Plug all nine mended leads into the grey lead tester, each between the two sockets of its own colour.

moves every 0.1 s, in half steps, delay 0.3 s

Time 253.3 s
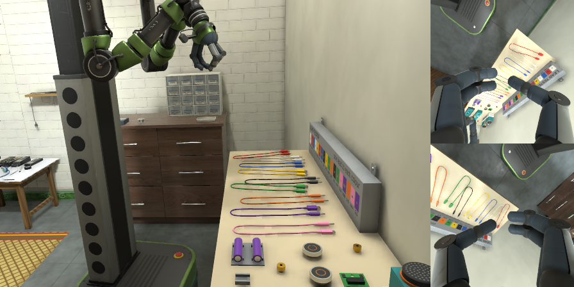C516 R492520530505599516438490578017t500482630i512516630m488516630e407512525 L494520572510599490592495538016t500517630i512484630m488484630e431512631

B515482500
B520476501
B524471501
B528467500
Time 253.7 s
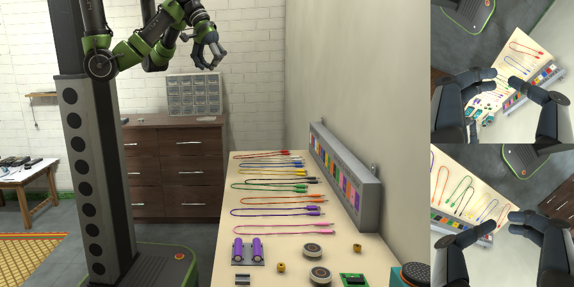C516 R494519526505599516438491578017t500482630i512516630m488516630e410512520 L496520568510599489592495538016t500517630i512484630m488484630e434512626

B532462500
B535458501
B538454501
B540451501
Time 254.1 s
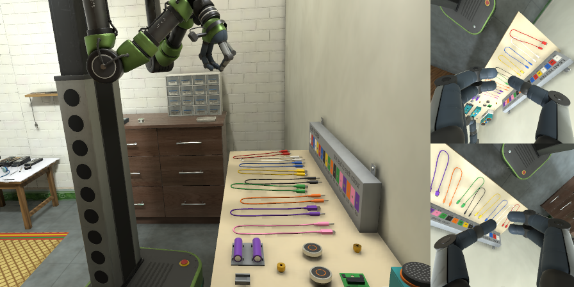C516 R501520511505599516438490578017t500482630i512516630m488516630e416512509 L504520553510599490592495538016t500517630i512484630m488484630e439512615

B543448501
B545446501
B546445501
B546444501
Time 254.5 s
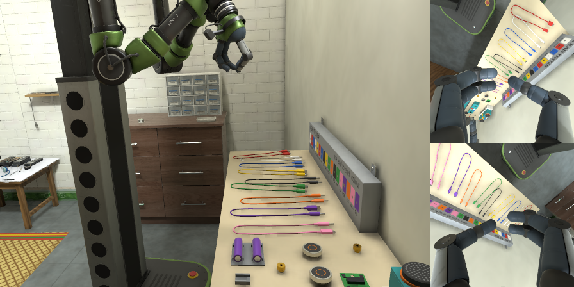C516 R513520489505599516438490578017t500482630i512516630m488516630e428512486 L516520531510599489592495538016t500517630i512484630m488484630e451512592

B546444500
B545445500
B544447501
B543449501
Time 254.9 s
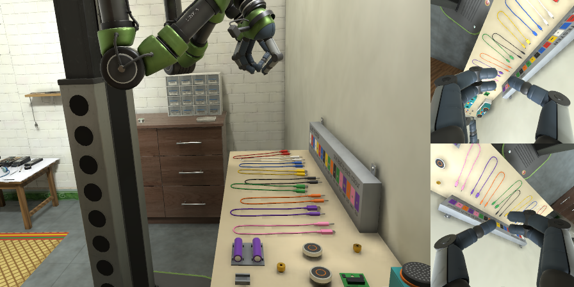C516 R528520461505599516438490578017t500482630i512516630m488516630e442512459 L530520503510599490592495538016t500517630i512484630m488484630e465512565

B541451501
B538454501
B535457501
B532462500
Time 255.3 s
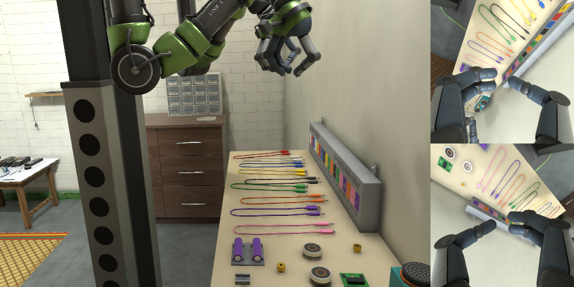C516 R542520435505599516438490578017t500482630i512516630m488516630e456512432 L544520477510599490592495539016t500517630i512484630m488484630e478512539

B528467500
B524472500
B519477501
B514482501
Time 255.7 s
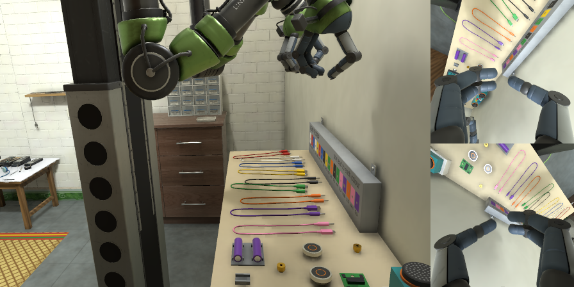C516 R552520414505598517437490577017t500482630i512516630m488516630e467512411 L555520456510599490592495539016t500517630i512484630m488484630e489512517

B509488500
R496498505 B505494500
hold
hold
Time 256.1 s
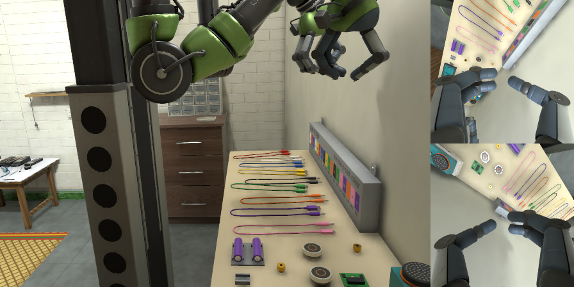C516 R558520404505599517437490577017t500482630i512516630m488516630e473512399 L560520446510599490592495539016t500517630i512484630m488484630e496512506

hold
hold
hold
hold
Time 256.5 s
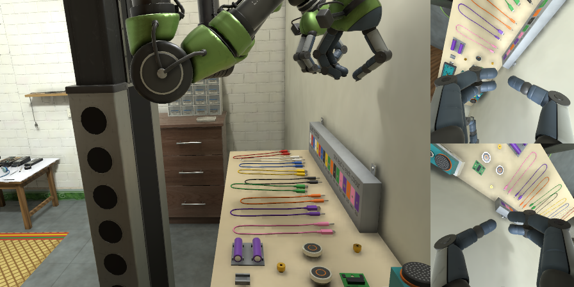C516 R558520403505599516437490577017t500482630i512516630m488516630e474512397 L560520446510599490592495539016t500517630i512484630m488484630e496512504

hold
hold
hold
hold
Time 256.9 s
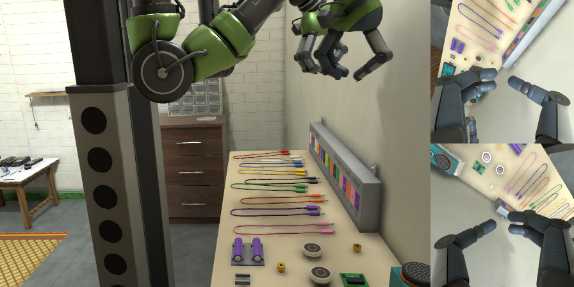C516 R559520403505599516437490577017t500482630i512516630m488516630e474512397 L561520445510599490592495539016t500517630i512484630m488484630e497512504

hold
hold
hold
R498506501e500506500 L498506501e500506500
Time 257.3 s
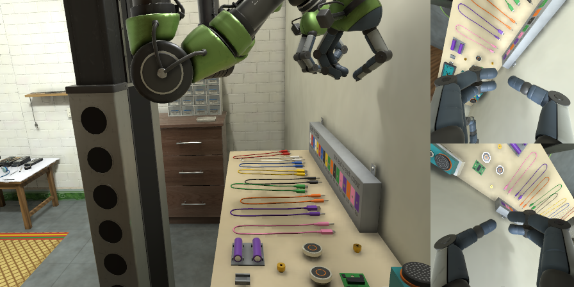C516 R558520403505599516437490577017t500482630i512516630m488516630e474512397 L560520446510599490592495539016t500517630i512484630m488484630e497512504

R498518501e500520500 L498518501e500520500
R496532502e500534500 L496532502e500534500
R496538502e502542499 L496538502e502542499
R498532501e502534499 L498532501e502534499
hold
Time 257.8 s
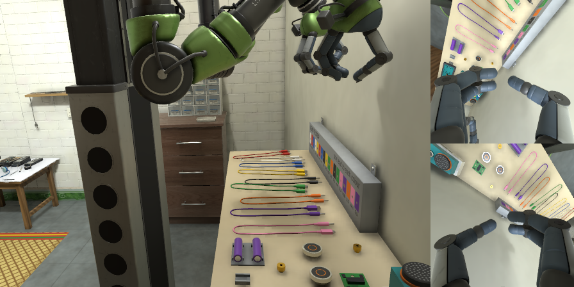C516 R559521403505599516437490577017t500482630i512516630m488516630e474512397 L561521445510599490592495539016t500517630i512484630m488484630e497512504

hold
hold
hold
R493508499500502500500 L496512502500496500500
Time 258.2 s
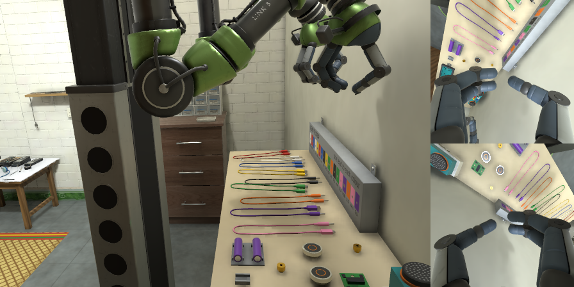C516 R559526403505599516437490577017t500482630i512516630m488516630e474518397 L561526446510599490592495539016t500517630i512484630m488484630e497518504

R488518499 L497526504499492503500
R481536499503506501500 L499550507499486503500
R474552498504508500500 L502570508498478505500
R465570498504510500500 L503596510498470505500
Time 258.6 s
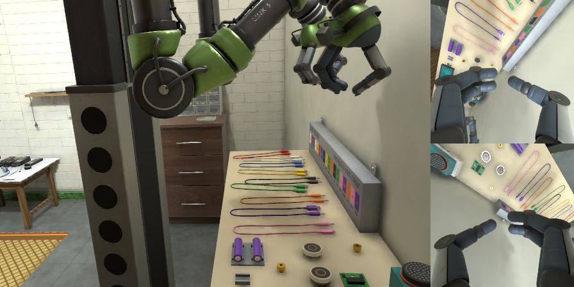C516 R558526403505599516437490577017t500482630i512516630m488516630e474518397 L561527446510599490592495539016t500517630i512484630m488484630e497518504

R453584497504512498500 L502614508497462508500
R445598499504516498500 L502634508498454510500
R442606501504518498500 L501644506498448510500
R440612507504520498500 L499650503498442510500
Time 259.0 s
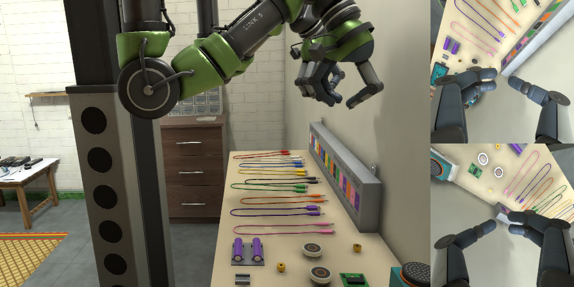C516 R555535403505598518441488580017t500482630i512516630m488516630e463518396 L561538447508599490586498550016t500517630i512484630m488484630e494518507

R440616511502522499500 L496650497500438509500
R442618515501522497500 L494646492501436511500
R446616517499524498500 L489640488503434510500
R454610520497522499500 L487624484505434509500
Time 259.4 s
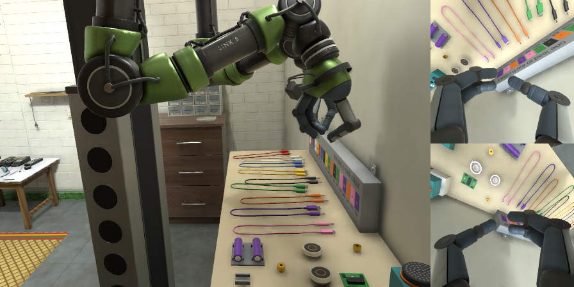C516 R546552403508598519449487585017t500482630i512516630m488516630e449515393 L561561447505599491569503572016t500517630i512484630m488484630e495518506

R461600521496522502500 L483608484506436508500
R470586520496518502500 L484586486506444506500
R476570519496516502500 L485568488507452505500
R483554516498512501500 L486550491505462504500
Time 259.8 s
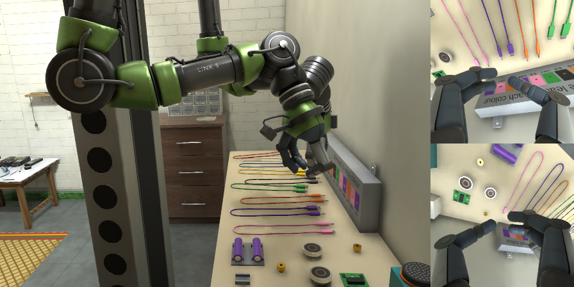C516 R539568405511598518459488590017t500482630i512516630m488516630e443513389 L560580445503600493543505590016t500517630i512484630m488484630e499518501

R488538511498510501500 L490534494504472503500
R492522506 L492520497
R496510505 L497510499501492502500
hold
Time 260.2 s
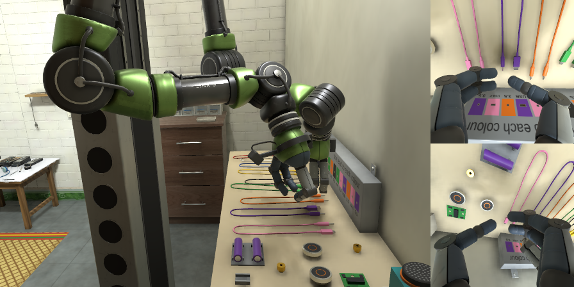C516 R535580408511598515467489594017t500482630i512516630m488516630e443513386 L558593443501600497517503599016t500517630i512484630m488484630e504517494

L498502501
hold
hold
hold
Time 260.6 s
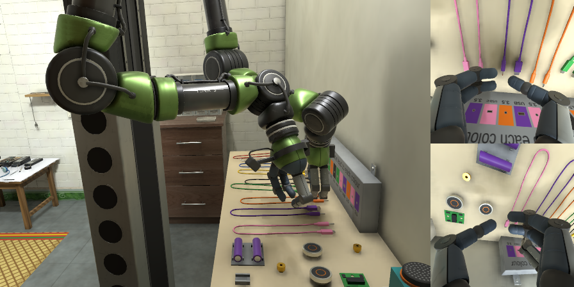C516 R534583409511598514470490595017t500482630i512516630m488516630e444513385 L557596443500600498509502600016t500517630i512484630m488484630e505517492

L496508502
L495518503
L491530505
L490540503
L490548503
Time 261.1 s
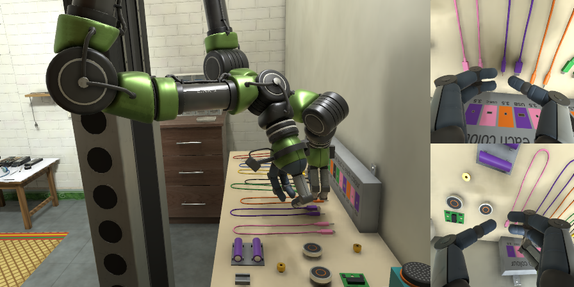C516 R534583409511598514470490595017t500482630i512516630m488516630e444513385 L557596443500600498509502600016t500517630i512484630m488484630e505517492

L495552503
L496548502
L496542502
L496534502
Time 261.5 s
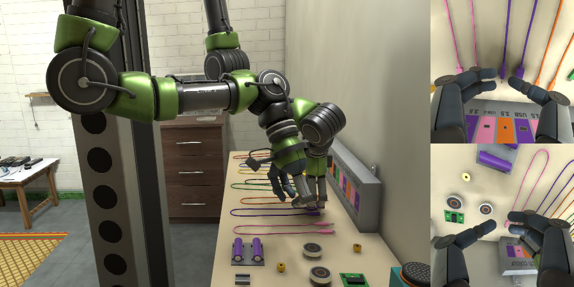C516 R534583409511598514470490595017t500482630i512516630m488516630e444513385 L556603443500600498509502600016t500517630i512484630m488484630e506516491

L498524501
L498516501
hold
L498508501
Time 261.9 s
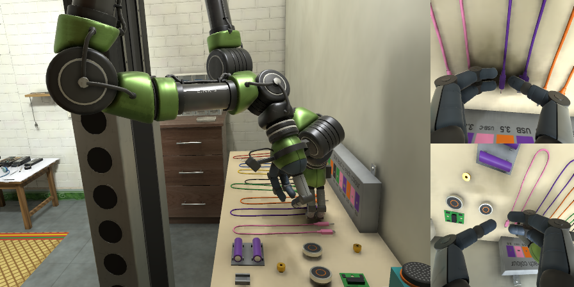C516 R534583409511598514470490595017t500482630i512516630m488516630e444513385 L556609443499600498509502600016t500517629i512484630m488484630e508516489

Lt500501502
Lt500502502
Lt500502503
Lt500498502i500504500m500504500
L498508501497502499500t500497502
L498508501494502501500i500505500m500505500
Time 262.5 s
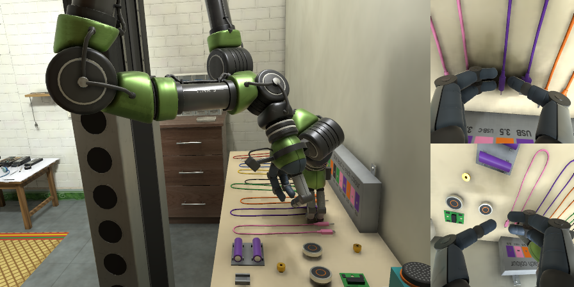C516 R534583409511598514470490595017t500482630i512516630m488516630e444513385 L556610443500600499509501600015t500517628i512484630m488484630e508516488

L499508503485502501500t500497501i500505500m500505500
L499510503477500503500t500497502
L499512503470500502500i500505500m500505500
L499512503470500502500t500503502i500501500m500501500
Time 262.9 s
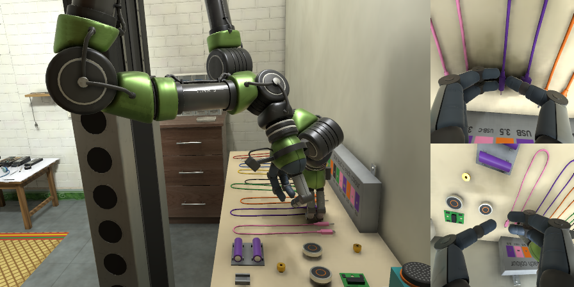C516 R534583409511598514470490595017t500482630i512516630m488516630e444513385 L556610443500600497510503599008t500513628i512488630m488488630e508516489

L498512501477500503500t500495497i500507496m500508496
Lt500487491i500514491m500514491
Lt500482487i500518488m500519487
L497512504496500500500t500485490m500517489
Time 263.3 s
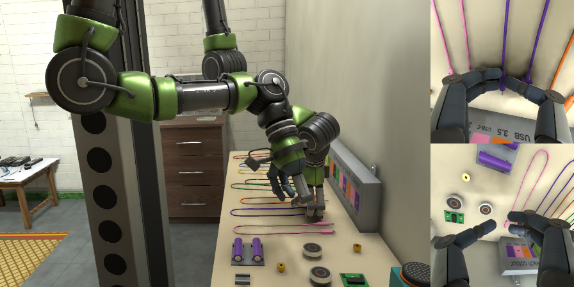C516 R534583409511598514470490595017t500482630i512516630m488516630e444513385 L556610443499598482510518598002t500510626i512491631m488490631e504517495

Lt500485490m500518488
Lt500484490
L496510505
L496504505
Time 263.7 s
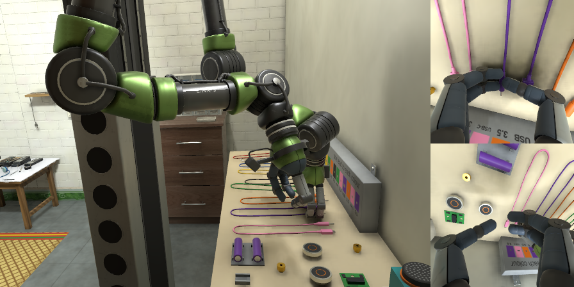C516 R534583409511598514470490595017t500482630i512516630m488516630e444513385 L556610443498598480510520598000t500508624i512493629m488491630e504517496

L496496505
L496490505501500502500
L497482504503500501500
L498470501506500499500
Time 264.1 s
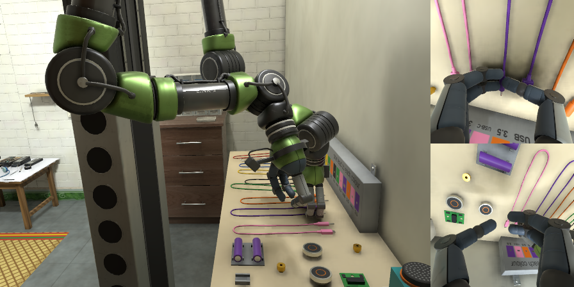C516 R534583409511598514470490595017t500482630i512516630m488516630e444513385 L556610443499598480510520598000t500508625i512493629m488491630e503517496

L498462501506500499500
R505500502501502502500 L491460505502498499500
R515498503504506503500 L484460513495496498500
R530498505506508506500 L476454526487494498500
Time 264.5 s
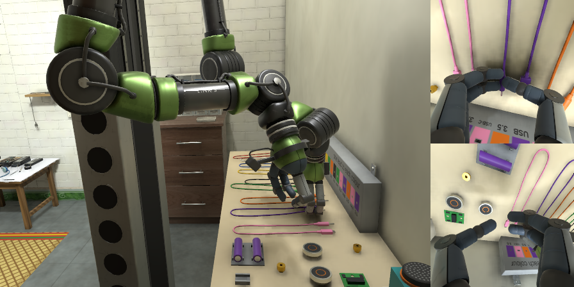C516 R534583409511598514470490595017t500482630i512516630m488516630e444513385 L556607443498598482510518598000t500508625i512493630m488491630e503518497

R541498510506512506500 L467446540482492496500
R560500520506518508500 L459428555477490494500
R574504533504524512500 L450416567476486492500
R585514554499530514500 L444418577479482491500
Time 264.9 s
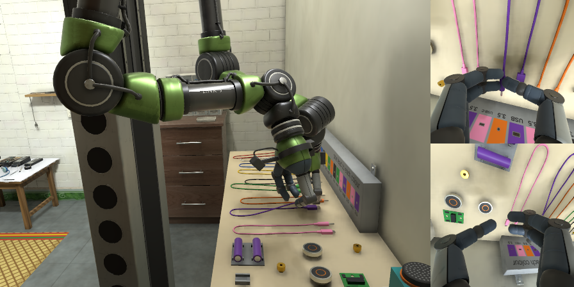C516 R537583409510598516473487595017t500482630i512516630m488516630e446514387 L554601445500598479508521598000t500508625i512493630m488491630e499518501

R587528570492534515500 L441430581487476489500
R575540578487532514500 L447454575495474491500
R559546577483528511500 L458476565501474493500
R540546567482522509500 L470494550505478497500
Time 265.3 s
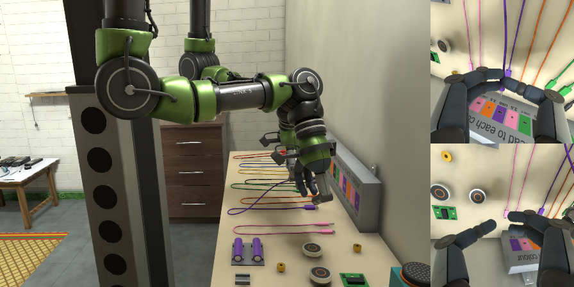C516 R548584415506598516486484598017t500482630i512516630m488516630e459517392 L546589455506595468502532595000t500508625i512493630m488491630e486517516

R524540555483516507500 L481502537506482499500t500483487i500516489
R513532538487512505500 L487506527507486501500
R506522524 L493506517504488500500
R502514512496504500500
